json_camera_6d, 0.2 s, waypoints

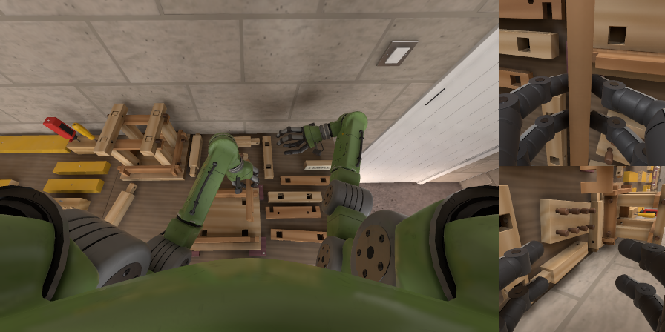R 139 -89 745, -87 23 44, -50 -39 -77, 63, tips 19 -40 146, 18 39 146, -18 39 146, -18 -40 146. L -4 61 718, 27 43 86, -96 13 24, 9, tips 19 11 145, 18 -14 145, -18 -14 145, -18 12 144. Base. Head 0 63. Camera 824, 0 -45 -89
{"right": {"position": [0.139, -0.089, 0.745], "rotation": [0.006, 0.890, -0.455, -0.496, -0.393, -0.775], "gripper": 0.063, "thumb": [0.019, -0.040, 0.146], "index": [0.018, 0.039, 0.146], "middle": [-0.018, 0.039, 0.146], "ring": [-0.018, -0.040, 0.146]}, "left": {"position": [-0.004, 0.061, 0.718], "rotation": [0.011, 0.894, -0.448, -0.962, 0.132, 0.239], "gripper": 0.009, "thumb": [0.019, 0.011, 0.145], "index": [0.018, -0.014, 0.145], "middle": [-0.018, -0.014, 0.145], "ring": [-0.018, 0.012, 0.144]}, "base": [0.000, 0.000, 0.000], "head": [0.000, 1.100]}

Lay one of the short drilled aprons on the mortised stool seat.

{"right": {"position": [0.139, -0.089, 0.745], "rotation": [0.003, 0.891, -0.454, -0.502, -0.391, -0.771], "gripper": 0.063, "thumb": [0.019, -0.040, 0.146], "index": [0.018, 0.040, 0.146], "middle": [-0.018, 0.040, 0.147], "ring": [-0.018, -0.040, 0.146]}, "left": {"position": [0.007, 0.109, 0.703], "rotation": [0.011, 0.890, -0.457, -0.967, 0.126, 0.222], "gripper": 0.000, "thumb": [0.018, -0.015, 0.130], "index": [0.018, 0.021, 0.124], "middle": [-0.018, 0.022, 0.123], "ring": [-0.018, -0.021, 0.125]}, "base": [0.000, 0.000, 0.000], "head": [0.000, 1.100]}
